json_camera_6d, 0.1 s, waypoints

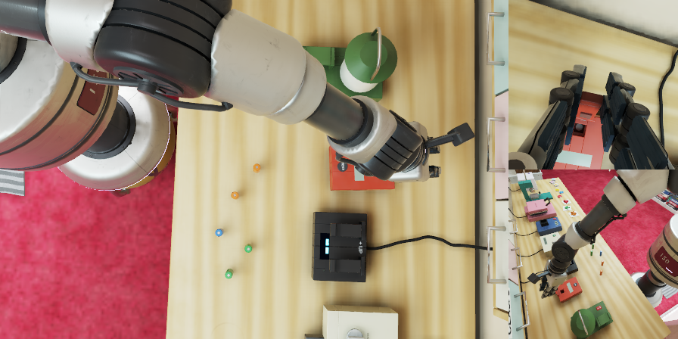R 296 -16 841, 51 7 86, 2 100 -9, 24. Camera 968, 0 -9 -100
{"arm": {"position": [0.296, -0.016, 0.841], "rotation": [0.862, -0.065, -0.503, 0.023, 0.996, -0.090], "gripper": 0.024}}

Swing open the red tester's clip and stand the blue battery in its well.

{"arm": {"position": [0.294, -0.016, 0.844], "rotation": [0.864, -0.066, -0.500, 0.024, 0.996, -0.090], "gripper": 0.034}}
